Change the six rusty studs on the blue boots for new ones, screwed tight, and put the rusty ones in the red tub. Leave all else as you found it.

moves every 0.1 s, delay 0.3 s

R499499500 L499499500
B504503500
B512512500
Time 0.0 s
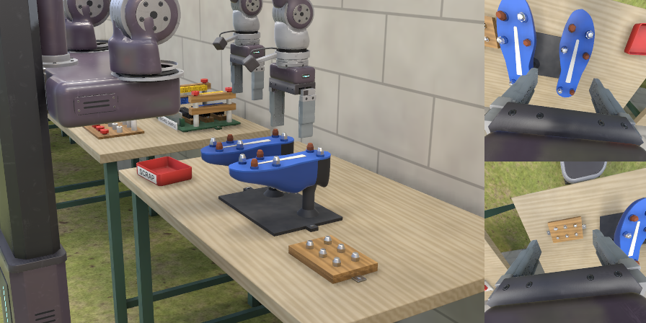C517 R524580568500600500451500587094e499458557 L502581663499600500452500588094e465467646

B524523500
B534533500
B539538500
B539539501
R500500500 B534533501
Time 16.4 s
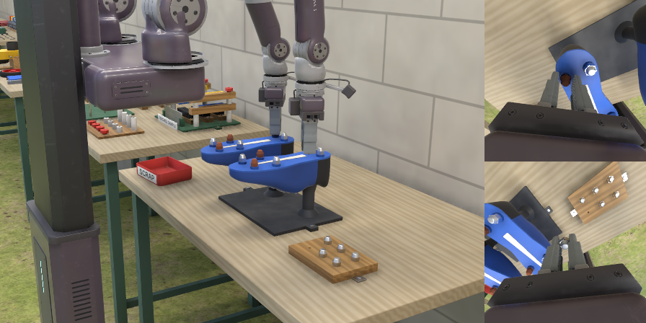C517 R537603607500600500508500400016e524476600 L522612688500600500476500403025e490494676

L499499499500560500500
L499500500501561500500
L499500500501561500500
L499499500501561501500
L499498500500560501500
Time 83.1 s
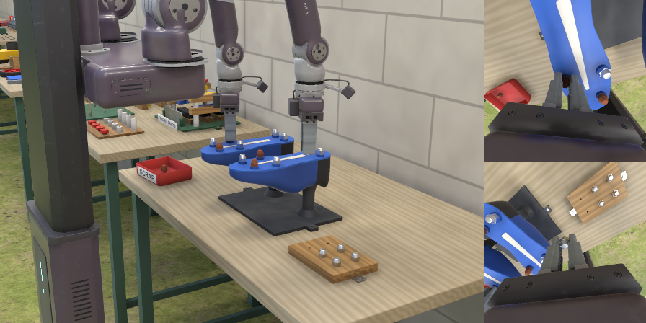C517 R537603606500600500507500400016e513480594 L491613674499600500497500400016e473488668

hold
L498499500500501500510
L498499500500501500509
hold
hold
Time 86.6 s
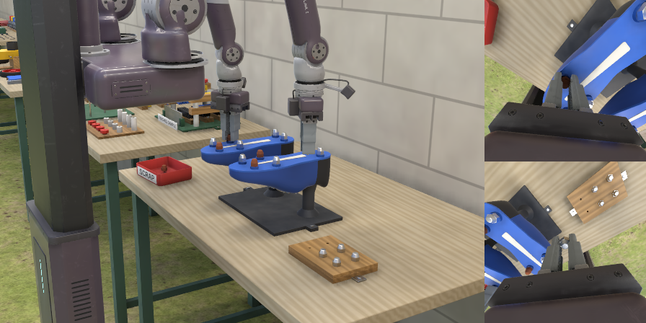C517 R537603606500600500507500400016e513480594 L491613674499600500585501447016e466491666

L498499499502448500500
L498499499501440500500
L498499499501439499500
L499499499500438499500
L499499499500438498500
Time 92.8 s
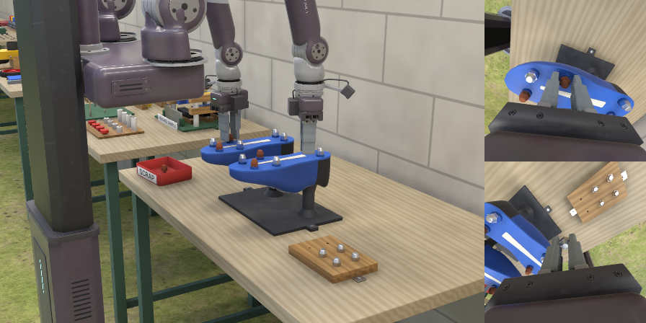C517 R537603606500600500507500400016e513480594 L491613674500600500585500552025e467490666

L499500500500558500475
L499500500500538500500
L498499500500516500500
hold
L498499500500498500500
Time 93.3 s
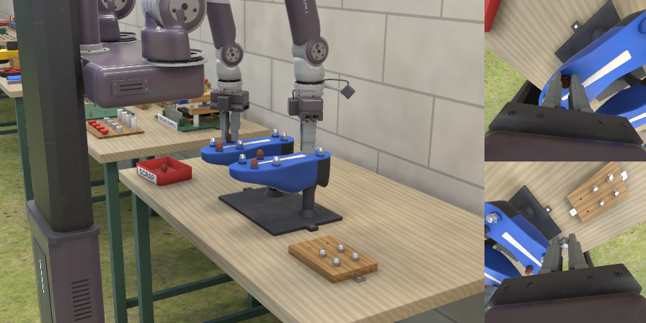C517 R537603606500600500507500400016e513480594 L491613674499600500588501452016e468490667

L498499500500478500500
L498499500500455500500
L498499500500442500500
L498499500500439500500
L498499499500439500500
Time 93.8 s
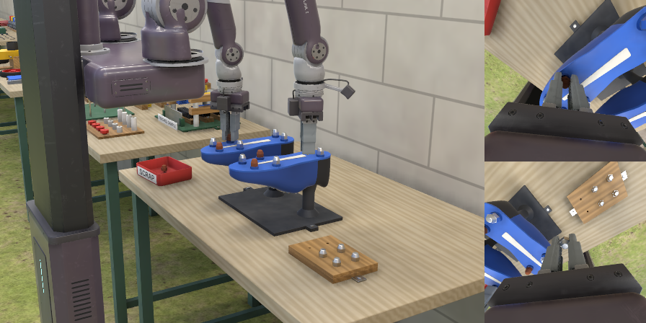C517 R537603606500600500507500400016e513480594 L491613674499600500594500465016e468490667

L499499500500439500500
L499499500500440500500
L499499500500439500500
L499499500500439500500
L500500500500439500500
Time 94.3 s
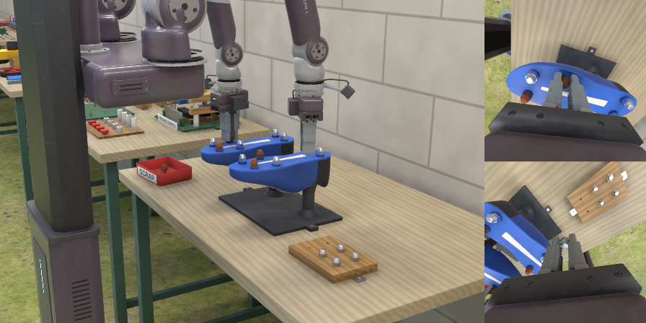C517 R537603606500600500507500400016e513480594 L491613674499600500575501566016e468490667

L500500500500439500500
L500500501500439499500
L500500501500440499500
L500500501500439500500
L499500501500439500500
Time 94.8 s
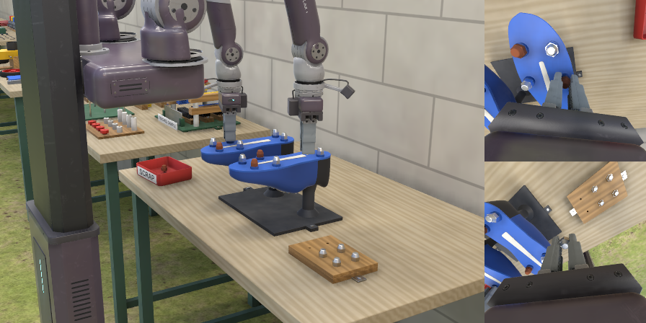C517 R536603606500600500507500400016e513480594 L490613674499600500475500597016e469490667

L499500502500439500500
L499500502501439500500
L499500502501439500500
L499500502500439499500
L498500502500439499500
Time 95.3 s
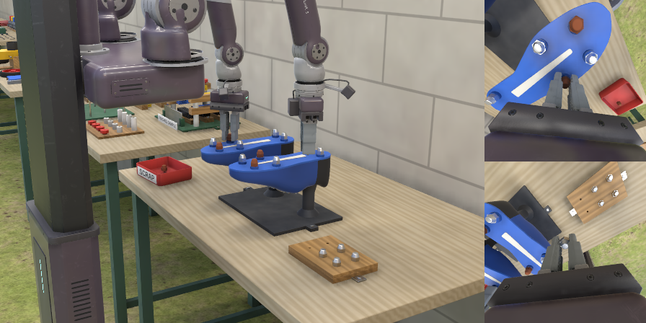C517 R537603606500600500507500400016e513480594 L491613673499600499403499523016e470489667

L498500502501439500500
L498500502501440500500
L498500502500439500500
L498500501500442500500
L497500501501461500500
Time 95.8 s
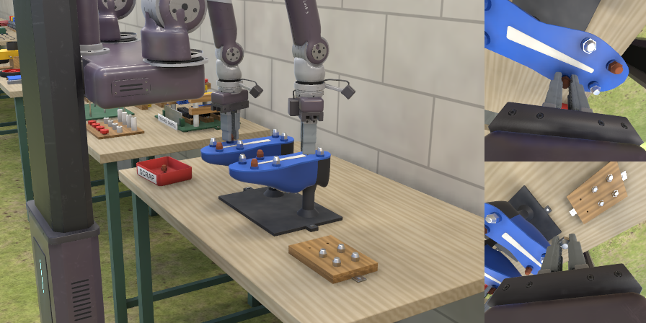C517 R537603606500600500507500400016e513480594 L491613674499600500435499424016e470489667

L497500501500484500500
L497500501500497500500
hold
hold
L498499501500500500500
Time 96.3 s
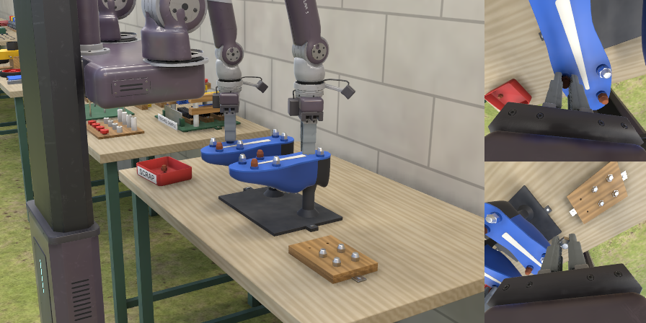C517 R537603606500600500507500400016e513480594 L491613674500600500497500400016e470489668

hold
hold
hold
L498499501500501500510
L498499500500501500509
L499499500
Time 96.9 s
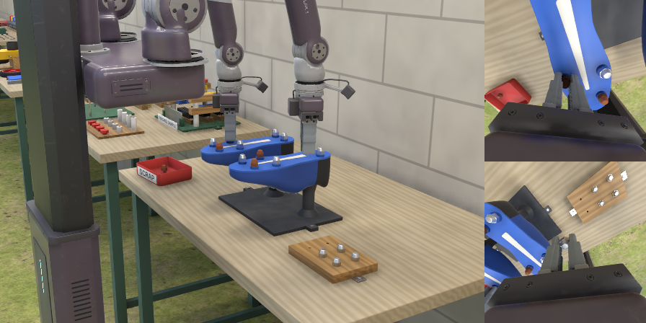C517 R537603606500600500507500400016e513480594 L491613674500600500497500400016e470489667

L499500500500518500500
L499500500501541500500
L499500500501556500500
L499499500500560500500
L498499500500561500500
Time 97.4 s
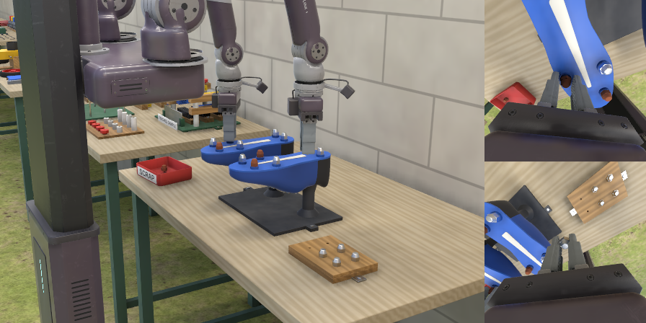C517 R536603606500600500507500400016e513480594 L491613674499600500480500402025e470489668

L498500499500561500500
L499500499500561500500
L499499500500561501500
L499499500500561500500
L499499500500561500500e499500500
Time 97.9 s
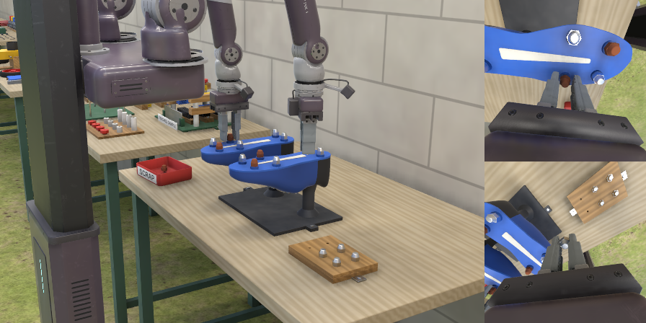C517 R537603606500600500507500400016e513480594 L490613674500600500404500471025e471489668

L499499500500560500500
L499499500500560500500
L499499499500561500500
L499500500500561500500
L499500500501561500500
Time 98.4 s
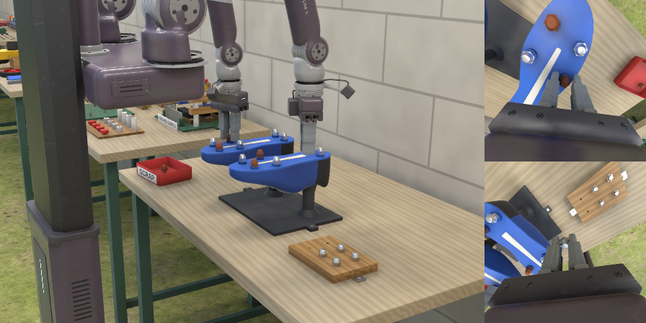C517 R537603606500600500507500400016e513480594 L491613674500600500430500571025e471489668

L499499500501561500500
L499499499500561500500
L499499499500560501500
Re501500500 L499500500500560500500e499501499
L499499500500561500500
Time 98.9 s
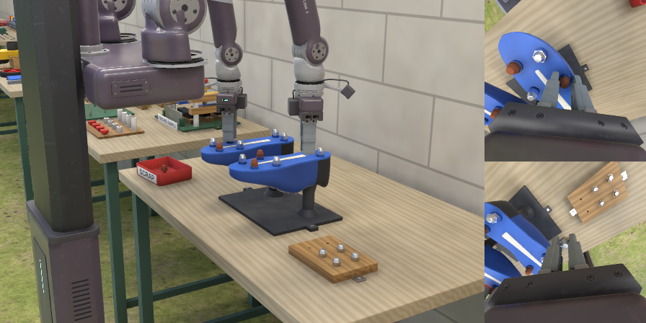C517 R537603606500600500507500400016e513480594 L491613674500600500532500595025e472488668

L499499500500561500500
L499499500500560500500
L499500500500561500500
L499500500500560500475
L499499499500543500500
